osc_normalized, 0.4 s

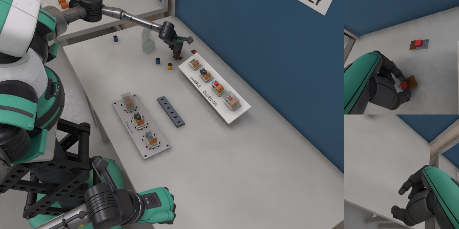R 378 -410 182, 0 0 -100, 96 26 0, 14, tips 15 26 124, 15 67 126, 7 44 74, -10 40 66, -21 39 59. L 594 393 16, 0 0 -100, -54 -84 0, 8, tips 15 -30 124, 16 -63 125, 6 -43 74, -10 -40 66, -22 -39 60. Base. Camera 361 -641 846, 13 62 -77, 98 -18 2

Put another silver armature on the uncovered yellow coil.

[0.000, 0.000, 0.000, 0.000, 0.000, 0.000, 0.72, 0.000, 0.000, 0.000, 0.000, 0.000, 0.000, 0.000, 0.000, 0.000, 0.000, 0.000, 0.000, 0.000, 0.000, 0.000, 0.000, 0.000, 0.000, 0.000, 0.000, 0.000, 0.99, 0.000, -0.023, 0.000, 0.007, 0.044, 0.002, 0.000, 0.000, 0.000, 0.000, 0.000, 0.000, 0.000, 0.000, 0.000, 0.000, 0.000, 0.000]
